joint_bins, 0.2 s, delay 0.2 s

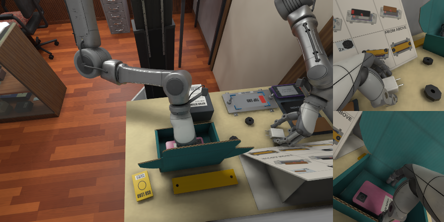R joints 28 12 -55 92 -5 -80 71, 603 -8 850, 2 3 -100, 99 -11 2, 81, tips 11 2 134, 26 98 135, 7 100 135, -11 44 70. L joints 22 48 -30 79 88 -45 -11, 625 350 819, -14 -45 -88, -94 33 -2, 49, tips 13 -18 134, 26 -84 135, 7 -82 135, -10 -43 71. Torso joints 850. Base. Camera 810 -116 1423, -54 10 -84, 22 98 -2

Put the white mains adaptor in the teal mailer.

130 129 133 144 130 113 123 170 128 121 127 129 133 127 128 132 128 128 127 130 128 128 128 128 128 128 128 91 129 122 128 128 133 128 128 135 127 128 128 128 128 128 128 128
